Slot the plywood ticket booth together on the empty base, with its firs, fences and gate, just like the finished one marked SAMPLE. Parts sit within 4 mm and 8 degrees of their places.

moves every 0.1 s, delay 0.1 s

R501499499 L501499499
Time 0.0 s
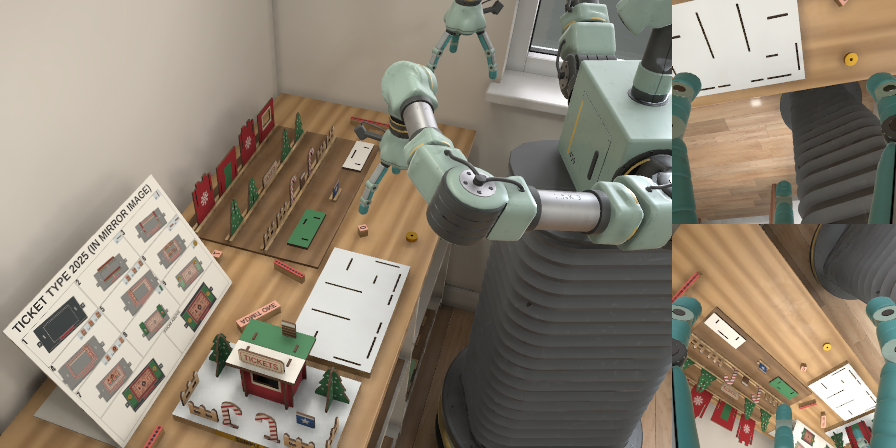C542 R576682586500600500501500400142t500418647i571541647m429541647e634615626 L537703494500600500500500600142t500582647i571459647m429459647e553652426

R500500495500498500500 L507499496
R497502489500496500500 L517499492
R494504481500492500500 L530499486
R491506473500489500500 L540499481
R490508468500487500500 L548499477
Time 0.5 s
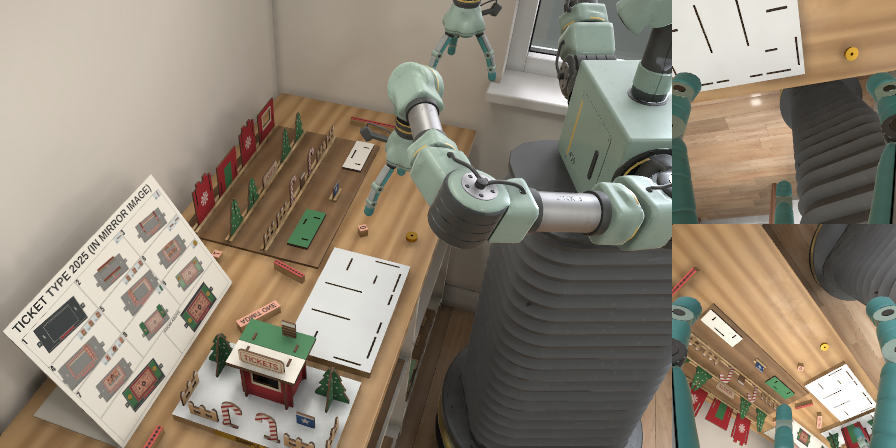C542 R575683584500600500505500400142t500418647i571541647m429541647e632614625 L541703493500600500500500600142t500582647i571459647m429459647e553652424

R490510464500485500500 L553498475
R492510463500485501500 L555499474
R493510464500485501500 L554499475
R495509467499487501500 L548500478
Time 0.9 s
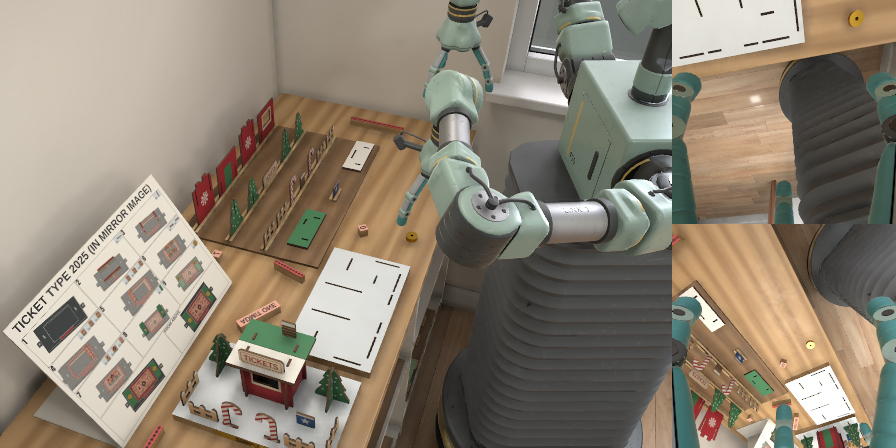C542 R572686573500600501520501402142t500418647i571541647m429541647e622610619 L557703485500600500500500600142t500582647i571459647m429459647e556653416

R497507472499489500500 L541499481e503509488
R499505480499492500500 L529499486
R500502489 L517499492
hold
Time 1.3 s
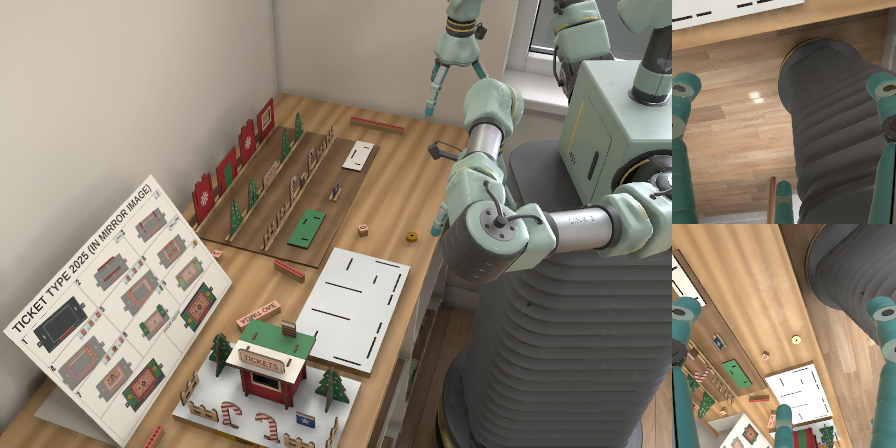C542 R570689563500600500533500406142t500418647i571541647m429541647e614607614 L571703478500600500500500600142t500582647i571459647m429459647e557656411

hold
hold
hold
hold
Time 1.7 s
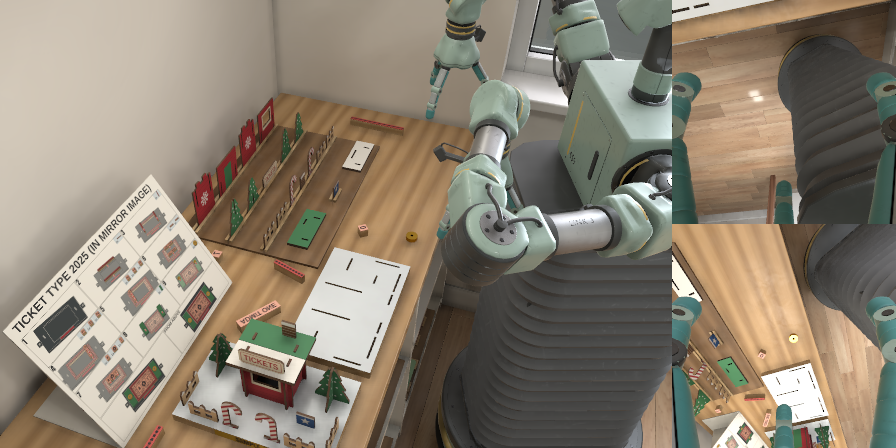C542 R570690563500600500535500406142t500418647i571541647m429541647e613607613 L572703478500600500500500600142t500582647i571459647m429459647e557656411

hold
R502498498 L502498499
R502497498
hold
L502498499
hold
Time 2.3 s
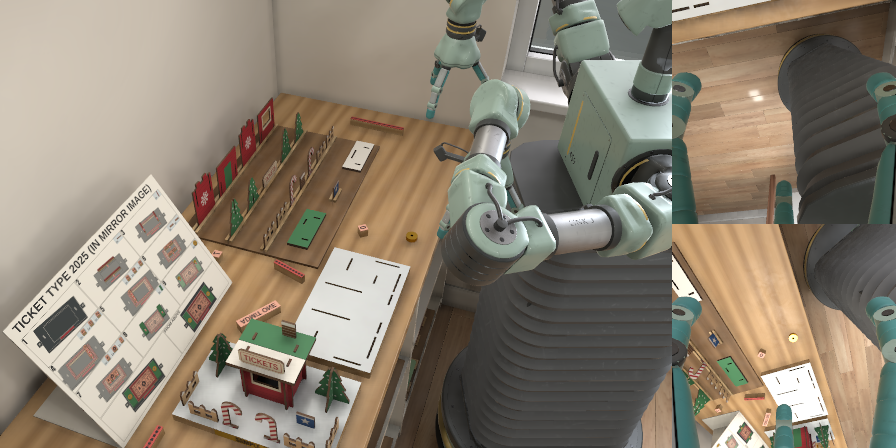C542 R570689562500600500535500406142t500418647i571541647m429541647e613607613 L573703478500600500500500600142t500582647i571459647m429459647e557656411

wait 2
R501498500
R501493500e497497501 L501493499e501495499
R501485499e497488501 L501485499e501486499
R501475499e497479500 L501475500e501476499
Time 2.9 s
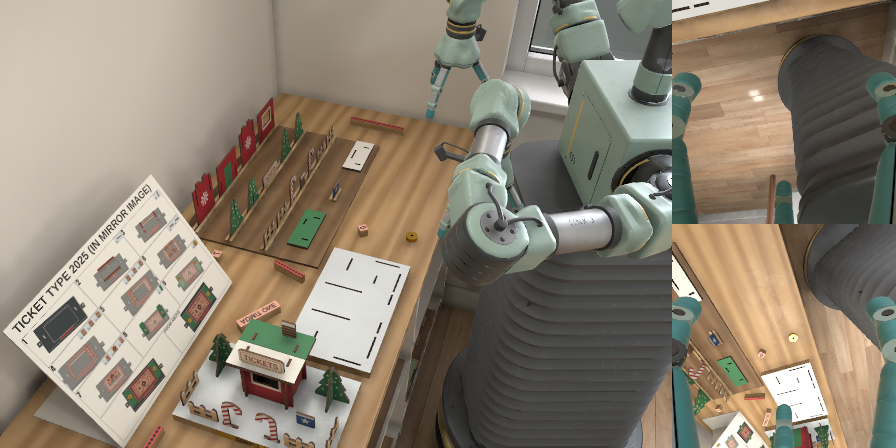C542 R570689562500600500535500406142t500418647i571541647m429541647e613607613 L573702477500600500500500600142t500582647i571459647m429459647e557656411

R502468499e499472499 L502468500e501470499
R502466499e500470498 L502466500e501469499
R502468499e499471498 L502468499e501471499
R501475499e495474499 L501476499e500477499
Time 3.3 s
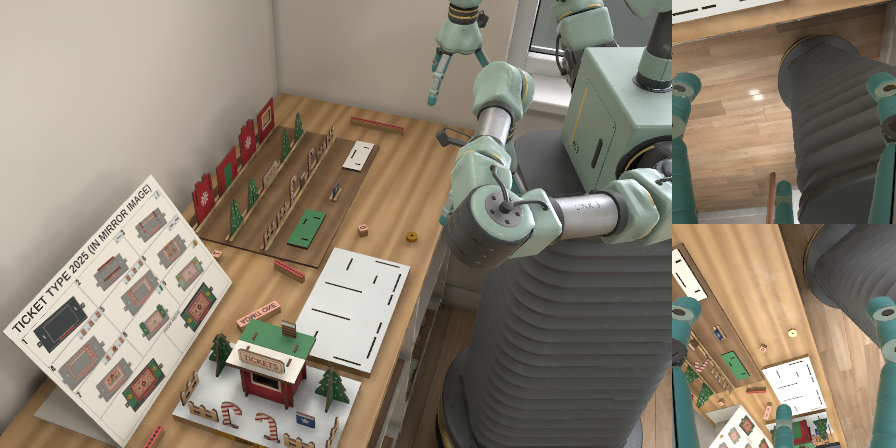C542 R570680562500600500535500406142t500418647i571541647m429541647e614599614 L573693478500600500500500600142t500582647i571459647m429459647e557647411

Re494482500 L501486499e499486499
hold
hold
hold
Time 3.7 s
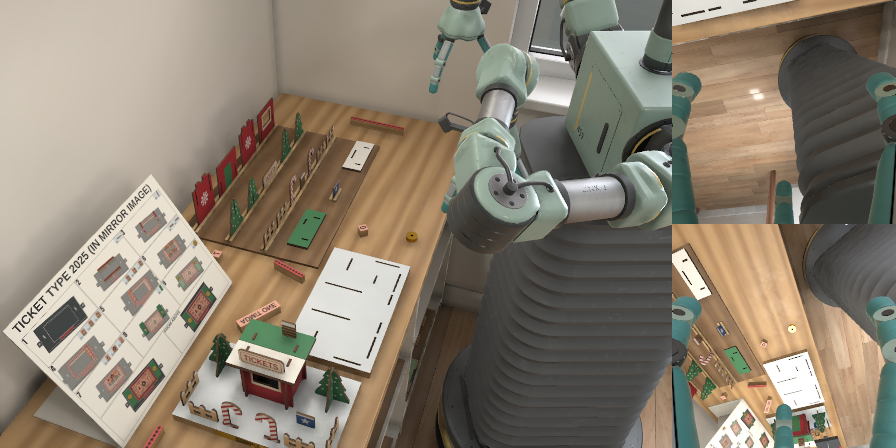C542 R570674562500600500535500406142t500418647i571541647m429541647e613592614 L573687477500600500500500600142t500582647i571459647m429459647e557641411

hold
hold
hold
B500500503
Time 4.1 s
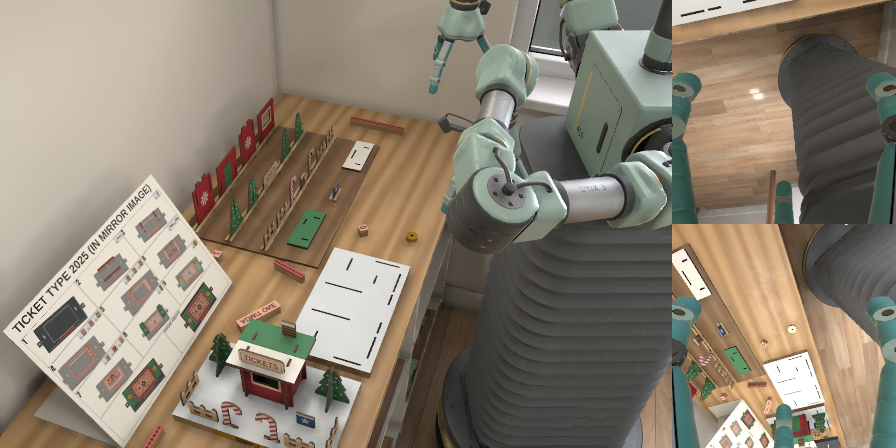C542 R570674562500600500535500406142t500418647i571541647m429541647e613592614 L573687477500600500500500600142t500582647i571459647m429459647e557641411

B501499511
B503498524
B505497538
B507497550
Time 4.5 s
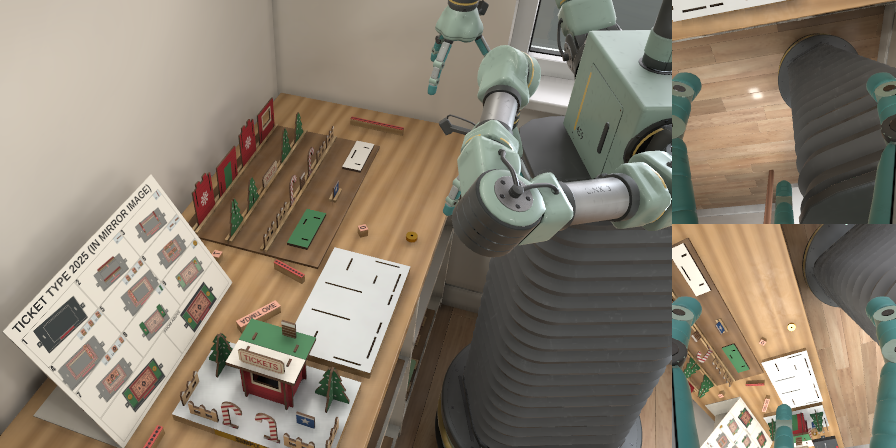C542 R568674560500600500538500407142t500418647i571541647m429541647e609592613 L573687476500600500497500600142t500582647i571459647m429459647e559641408

B508497560
R501498499 B509496569
B509495576
B510495581
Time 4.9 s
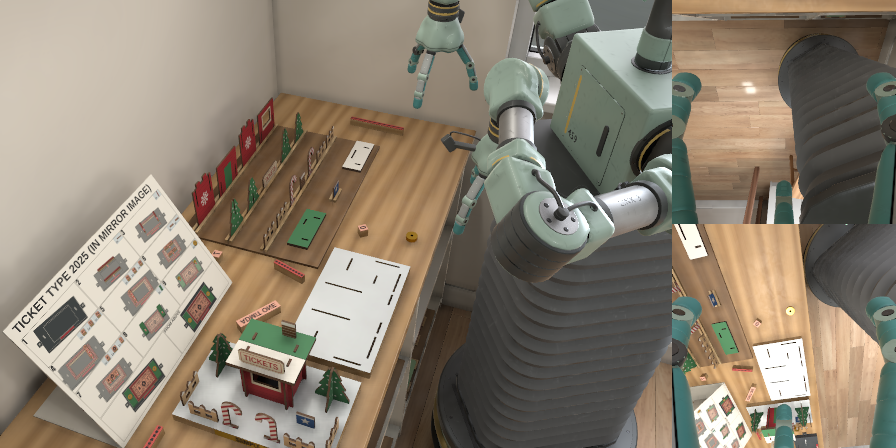C542 R556674548500600500552500414142t500418647i571541647m429541647e588592606 L575687465500600500481500598142t500582647i571459647m429459647e572641396

B511495584
B511495584
B510495581
B510496577
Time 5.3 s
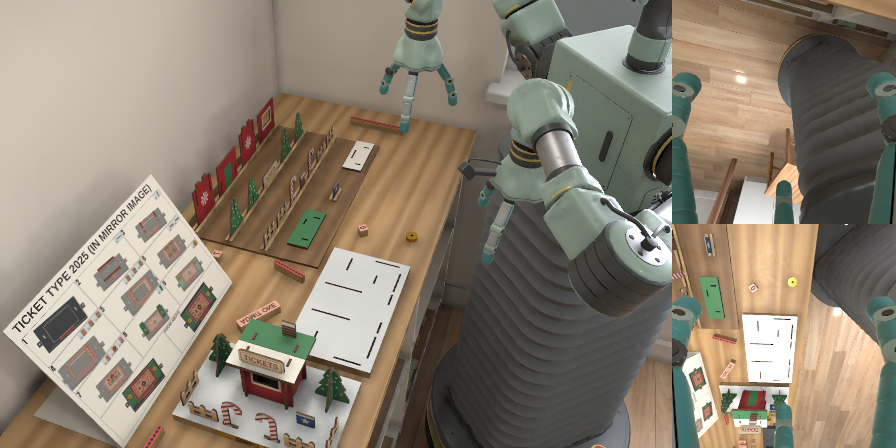C542 R543674527500600500570500429142t500418647i571541647m429541647e562592591 L581687451500600500459500591142t500582647i571459647m429459647e593641383

B509496570
B508496562
B506497551
B505498540
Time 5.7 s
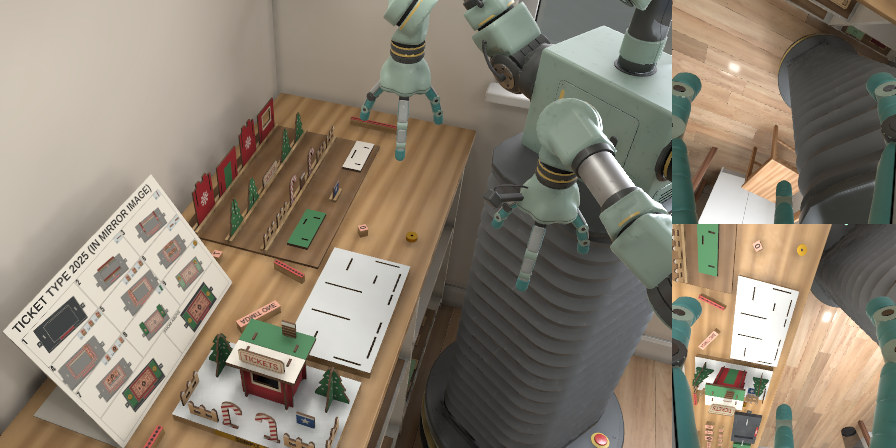C542 R536674506500600500583500444142t500418647i571541647m429541647e542592573 L588688439500600500442500581142t500582647i571459647m429459647e614641376

B503498526
B502499513
hold
hold
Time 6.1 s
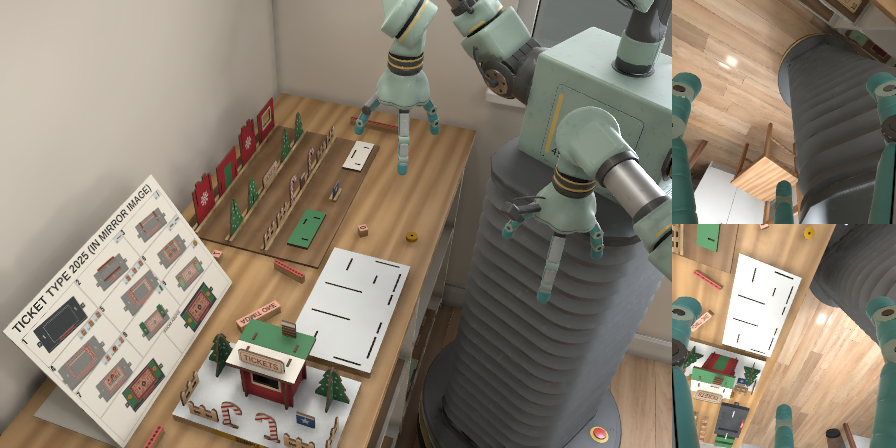C542 R535674498500600500587500451142t500418647i571541647m429541647e535592565 L592687435500600500435500576142t500582647i571459647m429459647e623641374

hold
hold
hold
Re493507499
Re486514501
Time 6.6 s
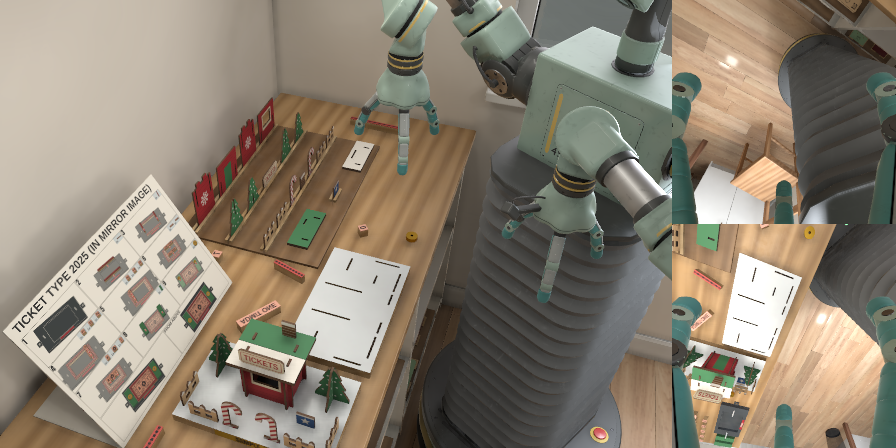C542 R535674498500600500587500451142t500418647i571541647m429541647e535592565 L592687435500600500435500576142t500582647i571459647m429459647e623641374

Re480522503
Re478524502
Re480523501
hold
